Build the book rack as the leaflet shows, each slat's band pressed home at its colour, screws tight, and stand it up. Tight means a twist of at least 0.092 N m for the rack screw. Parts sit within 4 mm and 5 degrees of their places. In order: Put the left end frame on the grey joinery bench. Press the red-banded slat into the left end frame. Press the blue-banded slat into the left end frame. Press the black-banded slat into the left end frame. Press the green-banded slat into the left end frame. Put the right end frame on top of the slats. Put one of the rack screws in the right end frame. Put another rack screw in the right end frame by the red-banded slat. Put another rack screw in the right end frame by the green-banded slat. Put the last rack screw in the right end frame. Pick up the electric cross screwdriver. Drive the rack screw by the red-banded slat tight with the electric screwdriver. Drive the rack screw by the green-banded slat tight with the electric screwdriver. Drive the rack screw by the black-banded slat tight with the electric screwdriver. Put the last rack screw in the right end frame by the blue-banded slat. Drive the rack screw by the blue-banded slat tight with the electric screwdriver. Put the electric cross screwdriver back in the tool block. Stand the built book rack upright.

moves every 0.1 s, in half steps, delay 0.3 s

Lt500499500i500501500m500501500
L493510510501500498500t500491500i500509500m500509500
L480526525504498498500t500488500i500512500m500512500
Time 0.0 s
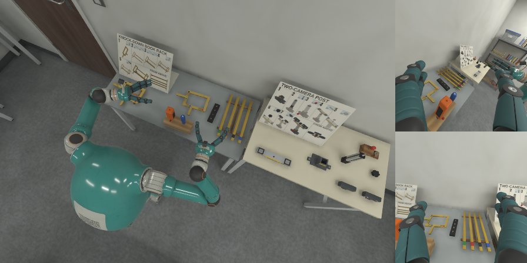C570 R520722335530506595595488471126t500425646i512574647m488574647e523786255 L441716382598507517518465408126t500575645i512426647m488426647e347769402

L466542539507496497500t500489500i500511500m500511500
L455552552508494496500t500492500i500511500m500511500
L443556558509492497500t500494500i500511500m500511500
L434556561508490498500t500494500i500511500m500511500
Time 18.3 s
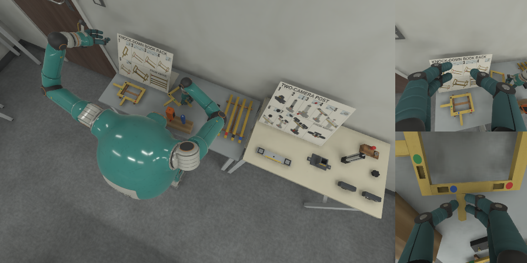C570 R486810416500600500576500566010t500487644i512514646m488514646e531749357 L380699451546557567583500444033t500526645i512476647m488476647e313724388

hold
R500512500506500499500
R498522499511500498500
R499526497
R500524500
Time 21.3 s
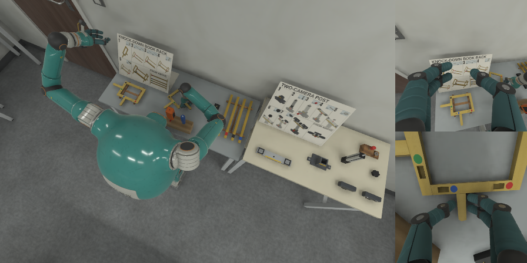C570 R485818415500600505576497565024t500480644i512521647m488521646e531753355 L380699451546557567583500444033t500526645i512476647m488476647e313724388

Rt500495501
hold
Rt500498501
hold
Rt500499501
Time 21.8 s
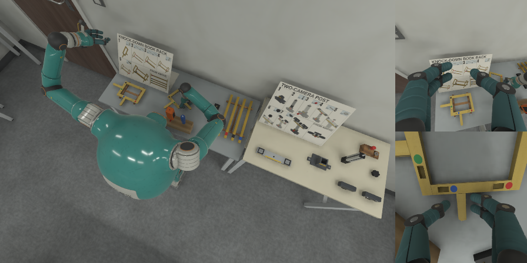C570 R485818415500600505576497565037t500471645i512525647m488525646e531753355 L380699451546557567583500444033t500526645i512476647m488476647e313724388

R500490500t500500501
R500466500
R507446497501502498500t500503500
R518444491500508500500t500503499
R544456482498518499500t500503499
R571472471497526501500
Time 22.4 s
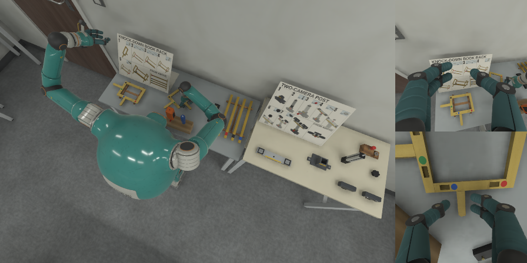C570 R485813415500600505576496565038t500470646i512525647m488525646e532751355 L380699451546557567583500444033t500526645i512476647m488476647e313724388

R585486464499534502500e557500445
R592492461499536502500e556502439
R592492461497536501500e554494440
R592490461497536501500e549490439
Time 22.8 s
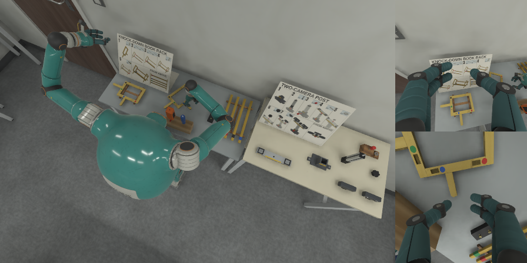C570 R497804410501600504585497552035t500473645i512525647m488525646e541747351 L380699451546557567582500443033t500526645i512476647m488476647e313724388

R594490462499536502500
R592492461499536502500
R595490461497538501500
R592490461497538501500
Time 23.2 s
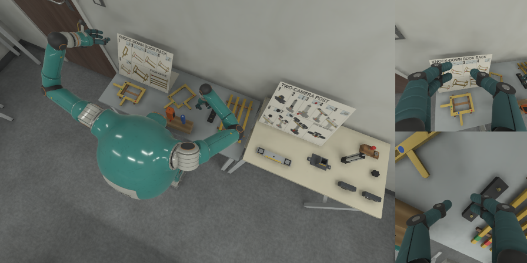C570 R518802402501600503596498527034t500474645i512525647m488525646e553746337 L380699451546557567582500443033t500526645i512476647m488476647e313724388

R592492461497536501500
R592490461499536502500
R588492464500536500500
R578496468498534499500
